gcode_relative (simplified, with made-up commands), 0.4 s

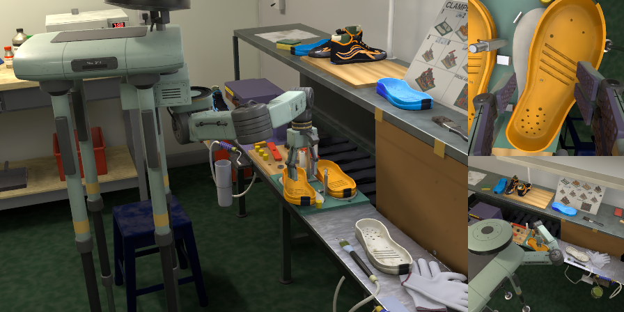R 569 -35 99, 1 -10 -100, -95 -31 2, 67. Base. Camera 209 -1671 859, 8 92 -38, 99 -10 -5

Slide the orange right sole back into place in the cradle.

G91 G1 X-10.1 Y27.4 Z-5.3 A0.4 B-1.2 C-16.0 S85.8
